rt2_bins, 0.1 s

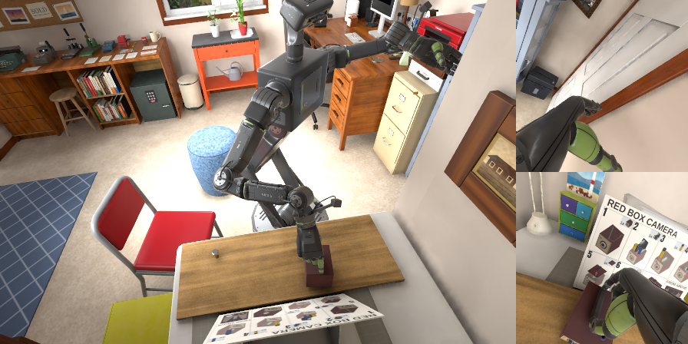R 432 -489 126, 20 13 -97, 57 -82 1, 35, tips 15 14 124, 15 83 125, 7 45 63, -10 42 56, -22 42 51. L 539 124 553, 73 -65 -20, -60 -75 26, 96, tips 15 12 123, 21 -106 124, 4 -106 125, -13 -107 122, -28 -104 102. Base. Camera 578 -901 939, -48 53 -69, 79 61 -8

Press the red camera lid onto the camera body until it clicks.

0 128 128 128 128 128 128 202 128 128 128 128 128 128 128 128 128 128 128 128 128 128 128 128 128 128 128 128 128 0 128 128 128 128 128 128 128 128 128 128 128 128 128 128 128 128 128 128
